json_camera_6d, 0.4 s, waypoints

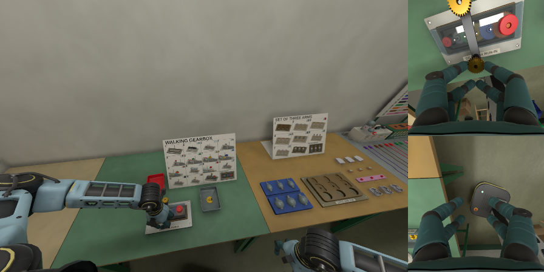R 291 445 479, 0 76 65, 13 65 -75, 41, tips 19 -29 131, 19 28 131, -19 28 131, -19 -29 131. L -184 376 593, -1 79 62, 99 8 -8, 23, tips 18 19 131, 19 -20 131, -19 -8 127, -19 7 127. Base. Camera 779, 0 -76 -66
{"right": {"position": [0.291, 0.445, 0.479], "rotation": [0.992, -0.082, 0.098, 0.128, 0.646, -0.753], "gripper": 0.041, "thumb": [0.019, -0.029, 0.131], "index": [0.019, 0.028, 0.131], "middle": [-0.019, 0.028, 0.131], "ring": [-0.019, -0.029, 0.131]}, "left": {"position": [-0.184, 0.376, 0.593], "rotation": [0.109, -0.611, 0.784, 0.994, 0.076, -0.079], "gripper": 0.023, "thumb": [0.018, 0.019, 0.131], "index": [0.019, -0.020, 0.131], "middle": [-0.019, -0.008, 0.127], "ring": [-0.019, 0.007, 0.127]}, "base": [0.000, 0.000, 0.000]}

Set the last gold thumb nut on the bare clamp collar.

{"right": {"position": [0.291, 0.445, 0.480], "rotation": [0.992, -0.082, 0.098, 0.128, 0.645, -0.753], "gripper": 0.041, "thumb": [0.019, -0.029, 0.131], "index": [0.019, 0.029, 0.131], "middle": [-0.019, 0.029, 0.131], "ring": [-0.019, -0.029, 0.131]}, "left": {"position": [-0.183, 0.378, 0.598], "rotation": [0.109, -0.612, 0.783, 0.994, 0.076, -0.079], "gripper": 0.009, "thumb": [0.018, 0.011, 0.128], "index": [0.019, -0.007, 0.126], "middle": [-0.019, -0.007, 0.127], "ring": [-0.019, 0.006, 0.127]}, "base": [0.000, 0.000, 0.000]}
